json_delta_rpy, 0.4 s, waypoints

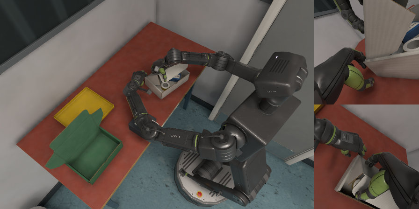R 566 59 1035, -13 1 -99, 99 -3 -13, 81, tips 15 -2 124, 23 94 125, 6 94 126, -10 40 66, -21 39 59. L 665 102 927, 22 -37 -90, -47 77 -43, 34, tips 15 -22 124, 23 -71 125, 6 -71 125, -10 -40 66, -21 -39 59. Base. Camera 44 604 1969, 35 -37 -86, -68 -73 3

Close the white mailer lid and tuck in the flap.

{"right": {"position": {"x": -2.2, "y": -2.5, "z": -29.5}, "rotation": {"roll": 0.0, "pitch": -4.4, "yaw": -0.1}, "grip": 0.71, "thumb": {"thumb_x": -1.0, "thumb_y": 6.4, "thumb_z": 0.7}, "index": {"index_x": 0.0, "index_y": -0.2, "index_z": 0.0}, "middle": {"middle_x": 0.0, "middle_y": 0.1, "middle_z": 0.0}, "ring": {"ring_x": 0.0, "ring_y": 0.1, "ring_z": 0.2}, "little": {"little_x": 0.2, "little_y": 0.5, "little_z": -0.8}}, "left": {"position": {"x": -3.1, "y": -0.4, "z": -1.6}, "rotation": {"roll": 0.0, "pitch": -0.2, "yaw": -0.1}, "thumb": {"thumb_x": -0.3, "thumb_y": -0.3, "thumb_z": -0.1}, "index": {"index_x": -0.2, "index_y": -0.1, "index_z": 0.0}, "ring": {"ring_x": 0.0, "ring_y": 0.1, "ring_z": 0.0}, "little": {"little_x": 0.9, "little_y": -0.1, "little_z": -0.1}}, "base": {"forward": 0.1, "left": 0.2, "turn_left": 0.0}}
